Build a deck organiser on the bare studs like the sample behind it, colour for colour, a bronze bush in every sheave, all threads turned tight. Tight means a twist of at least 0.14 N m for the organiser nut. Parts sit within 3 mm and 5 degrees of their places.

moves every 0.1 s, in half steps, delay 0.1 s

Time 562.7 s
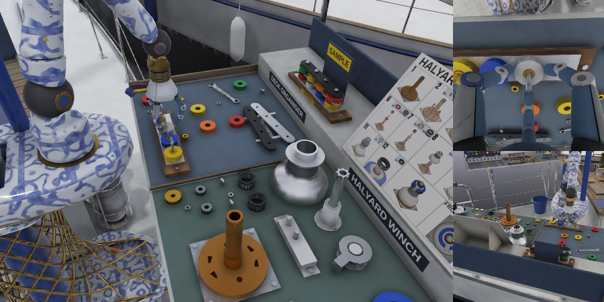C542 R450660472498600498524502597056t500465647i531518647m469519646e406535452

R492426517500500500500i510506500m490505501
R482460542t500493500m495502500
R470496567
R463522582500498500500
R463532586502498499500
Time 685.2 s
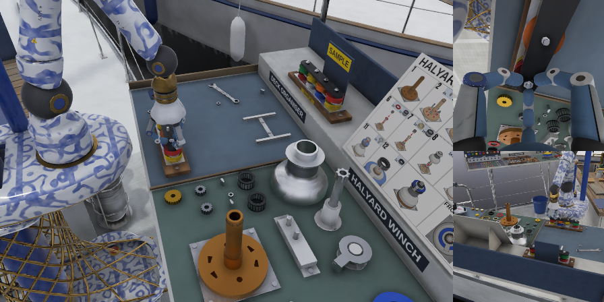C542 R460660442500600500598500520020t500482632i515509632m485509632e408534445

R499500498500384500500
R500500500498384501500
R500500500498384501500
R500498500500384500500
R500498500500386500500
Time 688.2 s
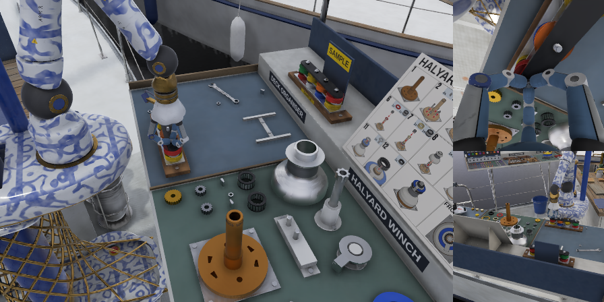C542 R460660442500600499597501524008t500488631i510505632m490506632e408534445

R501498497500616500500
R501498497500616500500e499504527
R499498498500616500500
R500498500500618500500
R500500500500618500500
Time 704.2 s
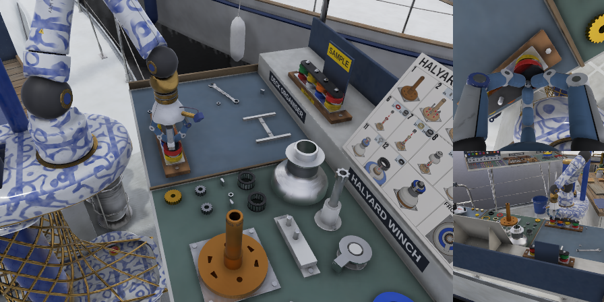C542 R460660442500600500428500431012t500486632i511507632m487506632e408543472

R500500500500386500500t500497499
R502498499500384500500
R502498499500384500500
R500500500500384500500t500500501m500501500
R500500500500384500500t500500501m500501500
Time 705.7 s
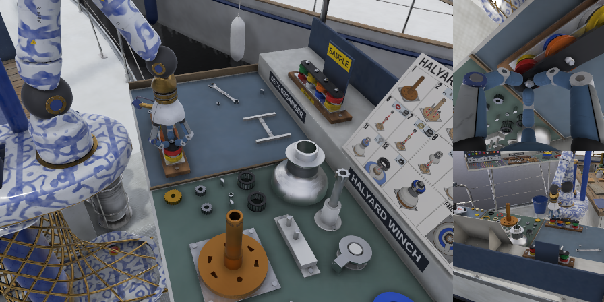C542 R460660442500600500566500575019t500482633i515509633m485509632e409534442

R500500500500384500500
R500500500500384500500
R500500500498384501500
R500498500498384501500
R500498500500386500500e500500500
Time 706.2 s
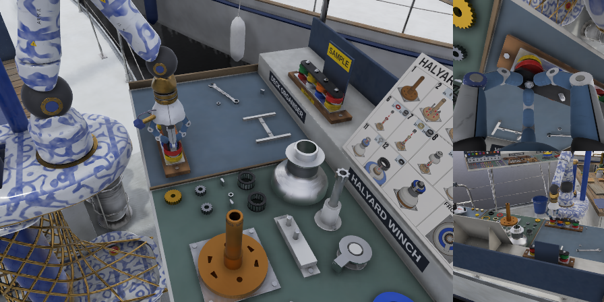C542 R460660442500600500465500594019t500482633i515509633m485509632e409534440

R500500500500394500500
R498500501500432500500
R500500500500474500500
hold
R500500500
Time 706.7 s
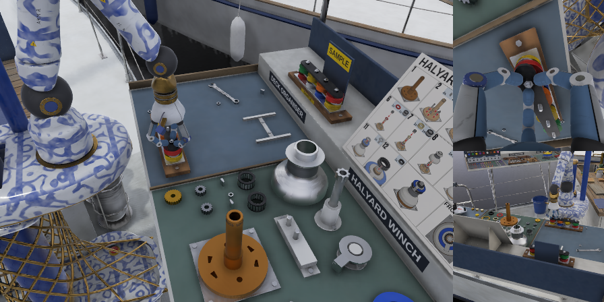C542 R460660442500600500417500556019t500482633i515509633m485509632e409534439

hold
hold
R500500500500506500500t500505500i495497500m504498500
R500502500500512500500
R500502500500516500500t500505500m504498500
R500500500500526500500t500505500i495497500m504497500
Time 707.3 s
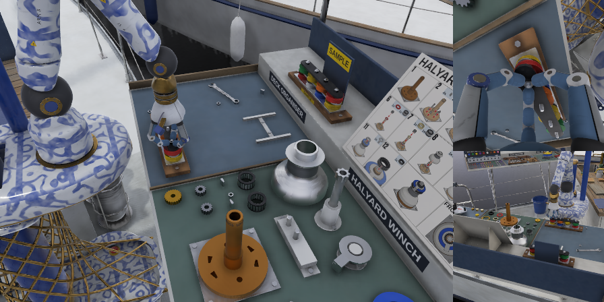C542 R460660442500600500420500560012t500486633i512506633m488507633e409534440

R500500500500558500500t500500499i498500499m501499499
R500500500500590500500t500505496i491496493m508495494
R500502500500608500500t500510491i484492486m515491486
R502500499500612500500t500515489i480489481m519488482
R501500497500612500500t500513490m519489483
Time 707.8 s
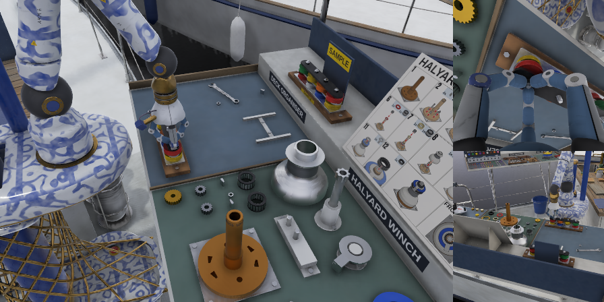C542 R459661442500600500479500598008t500488631i510506632m489506632e409534441

R501500497500610500500
R502498499500610500500
R502498499500612500500t500512491
R501498497500612500500e497502517
R501498497500612500500
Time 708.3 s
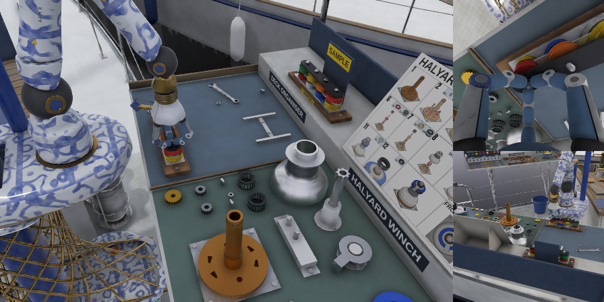C542 R459661442500600499573501568008t500489631i510506632m489506632e409534443

R501498497500610500500
R501498497499610498500
R501498497499612498500
R500498496502612499500
R500498496502612499500e499504525
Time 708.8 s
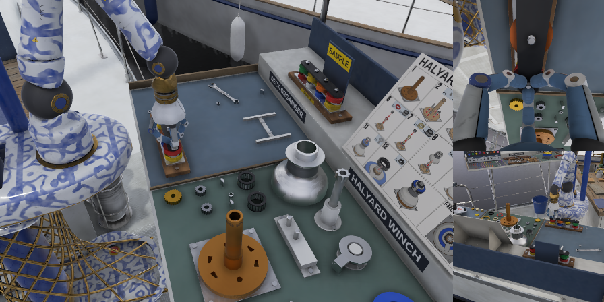C542 R460661442500600499596500473008t500489631i510506632m489506632e409535447

R500498496500612500500
R501498497500612500500
R498498496500612500500
R498498496500610500500
R499500498500610500500
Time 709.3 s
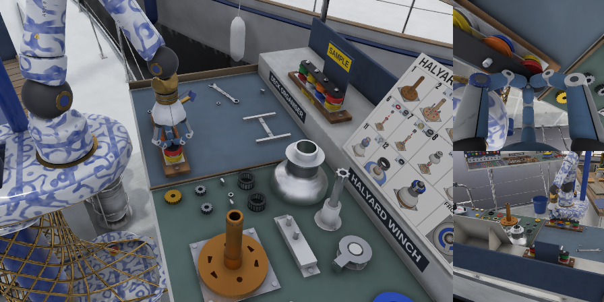C542 R460661442499600500526500403008t500488632i510505632m489506632e409536455

R499500498500612500500e495520555
R499498498498612501500m519491483
R499498498498612501500
R499498498500608500500
R499498498499592498500
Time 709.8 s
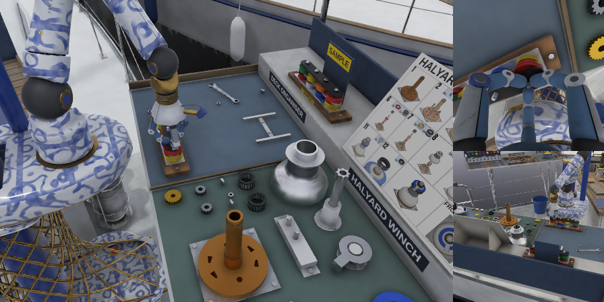C542 R460661442499600500431500428008t500488632i510505632m490506632e408542469

R499498498500572500500
R499498498500542500500
hold
hold
Rt500511492i483493486m514491487
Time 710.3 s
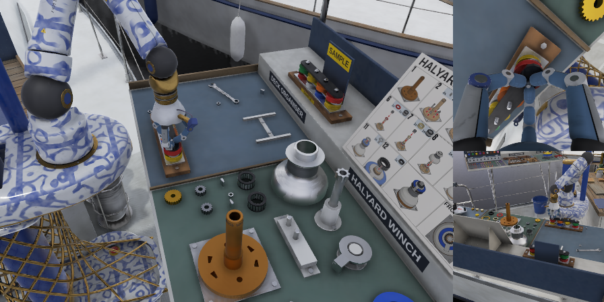C542 R460660442500600500407500464009t500488632i512504633m490508632e408546477

R499498498t500504498i493497496m505496496
R499498498500494500500t500499500i501500500m499500500
R499498498500488500500t500498500i501501500m499501500
R499498498500480500500t500498500i502501500m498501500
R500500500500468500500t500497500i503502500m498502500
R500500500500438500500t500496500i504502500m496502500
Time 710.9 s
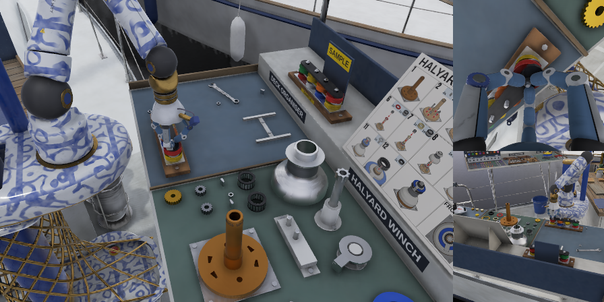C542 R460660442500600500412500453012t500485633i513505633m489508633e407546476

R502500499500410500500i504502500
R502498499500394500500i502503500m497500500
R500498500500392500500i500502500
R500500500500392500500
R500500500500392500500i499501500
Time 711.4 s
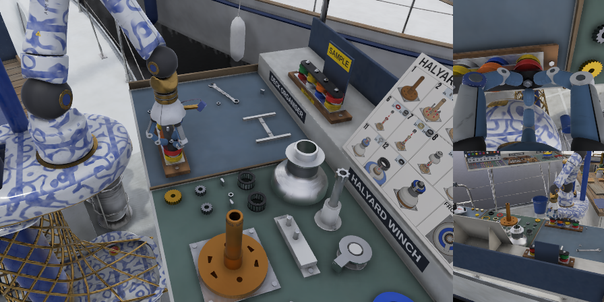C542 R460660442500600500479500402020t500482633i516508633m485509633e407539463

R500500500500392500500t500501500
R500500500500392500500
R500498500500392500500
R500498500500398500500
R500500500500436500500
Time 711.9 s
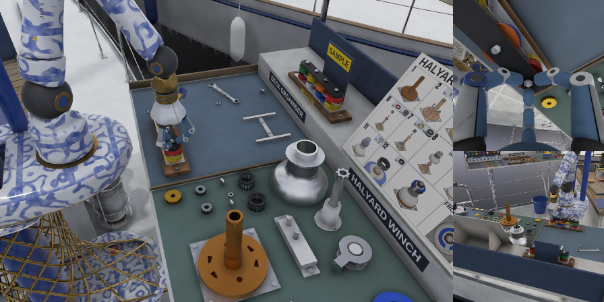C542 R460660442500600500571500430020t500482633i516509633m485509633e408535451

R500500500
hold
R500500500500500500500
R500500500
R500500500500496500500t500503500i497498500m502498500
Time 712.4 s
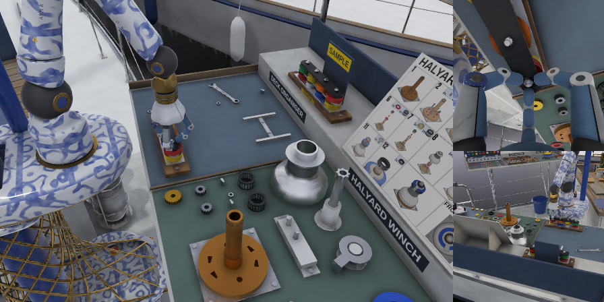C542 R460660442500600500583500445020t500483633i516509633m485509633e408535449

R500500500500476500500t500505500i495497500m504497500
R500502500500458500500
R500502500500468500500t500505500i495497499m504498500
Rt500499500i499500499m505498500
R499502498500504500500m505498500
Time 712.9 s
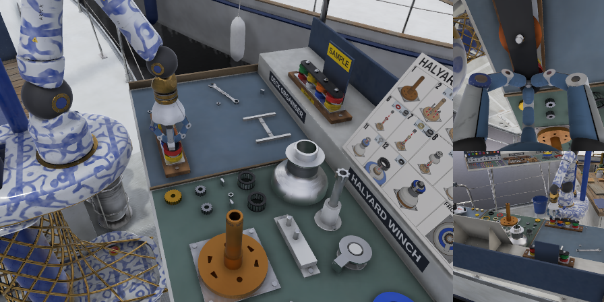C542 R460660442500600500593500464010t500487633i511506633m489506633e408535448

R499502498500514500500t500505496i493496495m506497495
R500502500500528500500t500515490i481489484m516490485
R498502501500542500500t500523482i472484471m524485472e502504519
R500500500500548500500i472484470m524485472
R500500500500548500500t500524480i470483466m526483468
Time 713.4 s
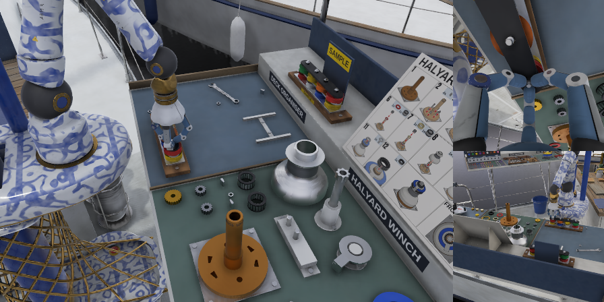C542 R460661442500600500582500443009t500488632i512506633m491507632e408535449

R502500499500548500500t500523479
R502500499500548500500i469483465m526482467
R503500501500542500500
R503500501500536500500
R503502501500522500500
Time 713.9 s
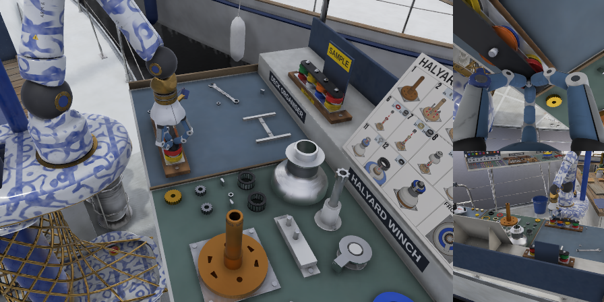C542 R459660442500600500554500416009t500488633i513506633m492508633e408536452

hold
hold
R503502501498508501500t500519484i473487475m521485476
R503500501498514501500t500507495i489495493m508493493
R502490499t500499500i500500501m500500501
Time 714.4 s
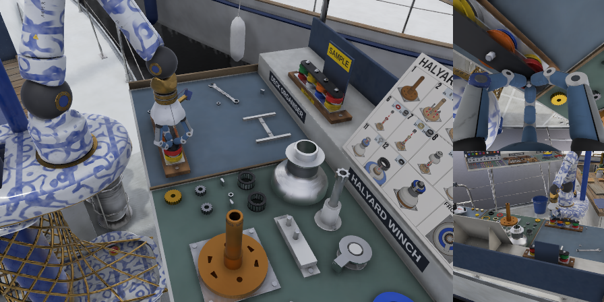C542 R459660442499600499546500411009t500488633i513505633m492508633e408536454

R502476499t500498500i501501500m499501500
R502464499t500498500i502501500m498501500
R500464500t500496500i504503500m495503500
R500478500t500495500i504504500m493502500
R500492500
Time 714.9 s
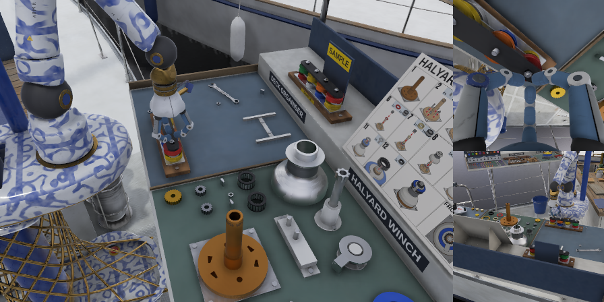C542 R460654442500600500543500410015t500484633i515507633m489509633e403534448

Rm496500500
hold
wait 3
R501502502
hold
hold
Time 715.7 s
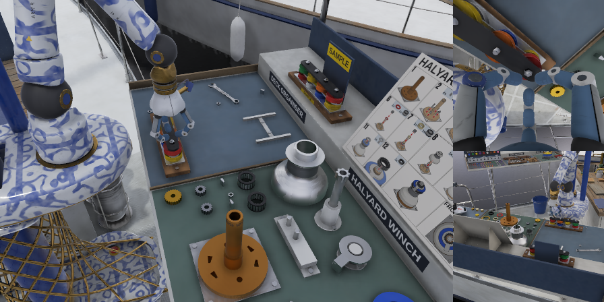C542 R460653442499600499543500410022t500481633i517509633m484510633e402533448

hold
Rm499500500
Rt500492506i506504506m493504506
Rt500476514i522514515m476513515
Rt500457515i539523515m460522515
Rt500449508i546527507m454526507
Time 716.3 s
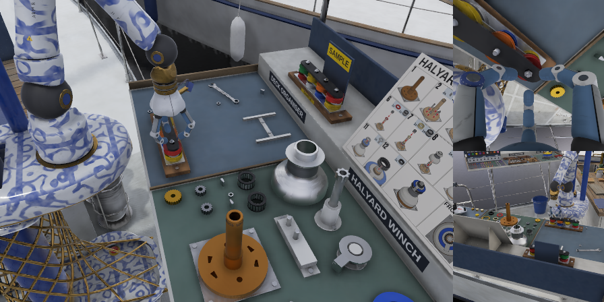C542 R460654442499600499543500410051t500467643i529517644m471517644e403533448

Ri535520500m465520500
Rt500477497m480512497
hold
hold
hold
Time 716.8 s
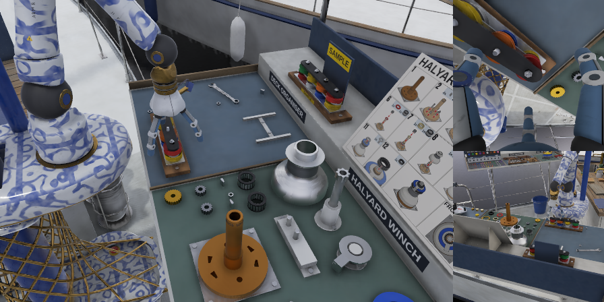C542 R460654442499600499543500410142t500419647i570541647m429541647e403533448

hold
Rt500506501i497498499m504498500
Rt500509502i489493503m512493503
Rt500509501i473484506m527485506
Rt500508501i473485505m527485505
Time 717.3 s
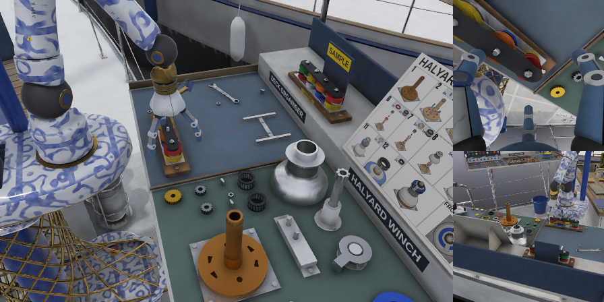C542 R460654442499600499543500410133t500425648i564537648m436537648e403533448

Rt500508500i473485502m527485502
Rt500508500i473485498m526485498
Rt500509499i475486496m524485496
Rt500510499i478487496m521487496
Ri483490496m517490496
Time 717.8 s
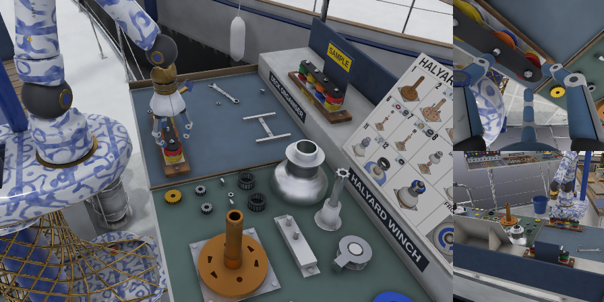C542 R460654442499600499543500410063t500438648i524514650m476514650e403533448

hold
hold
hold
R517502481500504500500
R537506461500508500500
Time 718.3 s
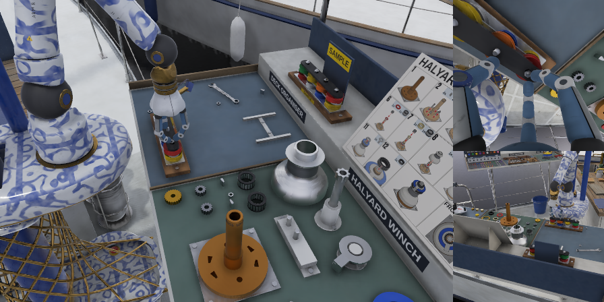C542 R460654442499600499543500410039t500443647i511506647m489506647e403533448

R555512443500510500500
R565514432500512500500
R570514425500514500500
R570514425499514498500
R570512425499512498500
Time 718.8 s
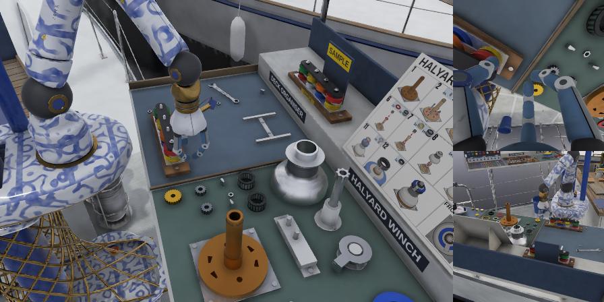C542 R476657425498600500533500406038t500443647i510506647m489506647e421540455

R570512425499512498500
R570514425501514497500e578548483
R571514426501514497500
R568512428499512498500
R561510433499512498500
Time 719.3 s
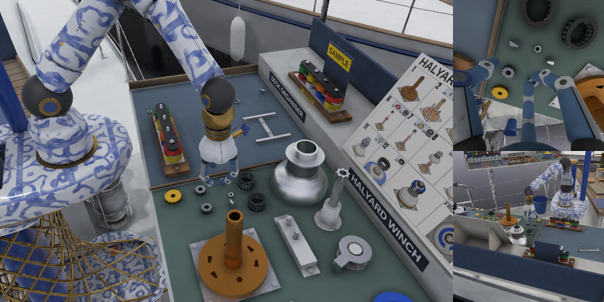C542 R496661403498600500520501402038t500443647i510506647m489506647e446555449

R549508448
R533504467499504498500
R516500483
hold
R500500500
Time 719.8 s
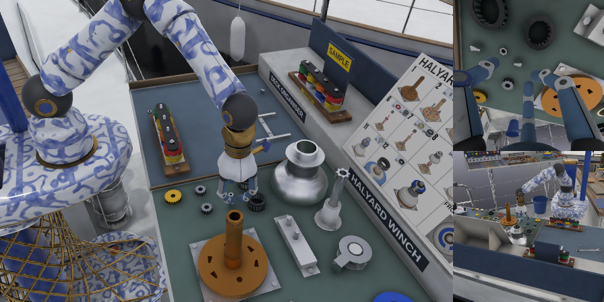C542 R504662395499600500516501401038t500443647i510506647m489506647e453561444

hold
R500502500
R500518500
R500536500
R500544500
R499542498
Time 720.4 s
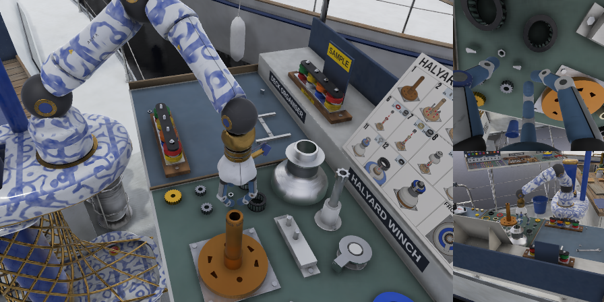C542 R504666395499600500516500401038t500443647i510506647m489506647e455563443

R500532500
R500520500
R500512496499500498500
R500508491
R498506490t500502500
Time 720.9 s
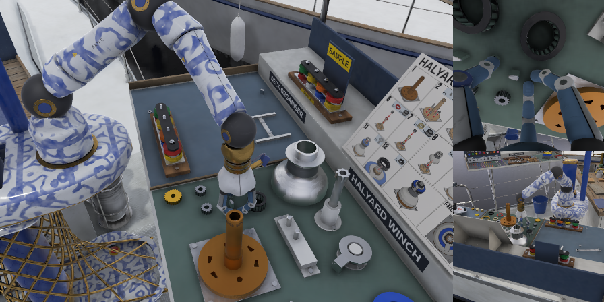C542 R504674394499600500516500401039t500443647i510506647m489506647e457566442

R493506490t500505500
R490504487t500508499
R487504486t500509499
R487504486
R490502489t500503501
